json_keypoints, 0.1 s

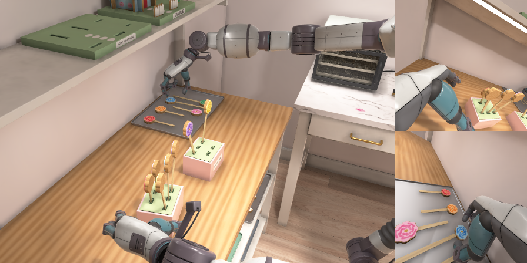R 858 -591 53, 1 0 -100, 88 47 1, 36, tips 22 19 143, 23 97 144, 9 54 93. L 778 296 162, -2 -82 -57, -100 3 0, 119, tips 21 14 152, 30 -130 154, 6 -130 154. Base. Camera 622 886 786, 7 -85 -53, -99 -11 3
{"right": {"points": [856.8, -591.5, 173.0, 832.9, -604.3, 52.8, 882.8, -577.9, 53.3], "thumb": [22.3, 18.8, 142.8], "index": [22.9, 97.1, 144.0], "middle": [8.5, 54.1, 92.8]}, "left": {"points": [780.6, 394.9, 230.8, 708.6, 298.0, 162.6, 847.5, 294.5, 162.3], "thumb": [21.4, 13.6, 151.9], "index": [29.9, -129.7, 153.6], "middle": [5.8, -130.2, 154.5]}, "base": [0.0, 0.0, 0.000]}

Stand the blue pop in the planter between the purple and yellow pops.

{"right": {"points": [875.1, -598.2, 149.0, 852.9, -611.5, 28.8, 900.0, -585.9, 29.2], "thumb": [23.3, 21.8, 138.8], "index": [22.9, 96.1, 142.9], "middle": [8.5, 54.1, 93.0]}, "left": {"points": [781.0, 394.8, 230.3, 709.0, 298.0, 162.2, 847.9, 294.5, 161.8], "thumb": [21.3, 13.5, 151.9], "index": [30.0, -129.5, 153.6], "middle": [5.8, -130.0, 154.5]}, "base": [0.0, -0.1, 0.000]}
